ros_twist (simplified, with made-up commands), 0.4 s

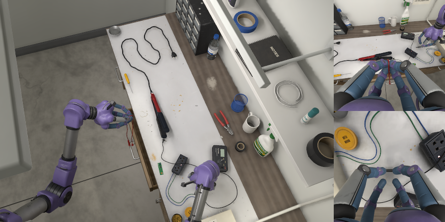R 556 -414 832, 0 0 -100, 99 -14 0, 33, tips 0 -26 179, 27 0 179, 0 26 179, -27 0 179. L 691 25 1097, 40 -70 -59, -41 -71 57, 0, tips 0 8 179, 9 -2 180, -1 -11 181, -10 -1 180. Camera 178 -304 2380, 43 11 -90, 31 -95 3

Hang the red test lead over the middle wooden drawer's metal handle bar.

right_twist: {linear: {x: 0.000, y: 0.000, z: 0.000}, angular: {x: 0.00, y: 0.00, z: 0.00}}
right_gripper: {position: 0.033}
right_thumb: {thumb_x: 0.000, thumb_y: 0.000, thumb_z: 0.000}
right_index: {index_x: 0.000, index_y: 0.000, index_z: 0.000}
right_middle: {middle_x: 0.000, middle_y: 0.000, middle_z: 0.000}
right_ring: {ring_x: 0.000, ring_y: 0.000, ring_z: 0.000}
left_twist: {linear: {x: 0.000, y: -0.001, z: -0.013}, angular: {x: 0.00, y: 0.00, z: 0.00}}
left_gripper: {position: 0.000}
left_thumb: {thumb_x: 0.000, thumb_y: 0.000, thumb_z: 0.000}
left_index: {index_x: 0.000, index_y: 0.000, index_z: 0.000}
left_middle: {middle_x: 0.000, middle_y: 0.000, middle_z: 0.000}
left_ring: {ring_x: 0.000, ring_y: 0.000, ring_z: 0.000}
